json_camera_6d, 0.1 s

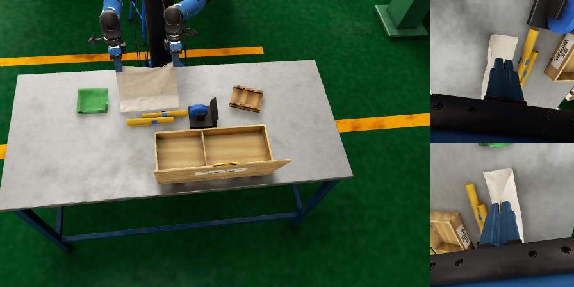R -419 -326 1590, -2 72 70, -19 -69 70, 4. L -174 -355 1629, -2 72 69, 19 69 -70, 2. Base. Camera 2312, 8 -48 -88
{"right": {"position": [-0.419, -0.326, 1.590], "rotation": [-0.982, 0.118, -0.147, -0.187, -0.688, 0.701], "gripper": 0.004}, "left": {"position": [-0.174, -0.355, 1.629], "rotation": [0.982, -0.113, 0.152, 0.188, 0.686, -0.703], "gripper": 0.002}, "base": [0.000, 0.000, 0.000]}

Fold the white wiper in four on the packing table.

{"right": {"position": [-0.424, -0.333, 1.611], "rotation": [-0.982, 0.116, -0.150, -0.187, -0.714, 0.675], "gripper": 0.000}, "left": {"position": [-0.178, -0.362, 1.649], "rotation": [0.982, -0.114, 0.151, 0.186, 0.717, -0.672], "gripper": 0.000}, "base": [0.000, 0.000, 0.000]}
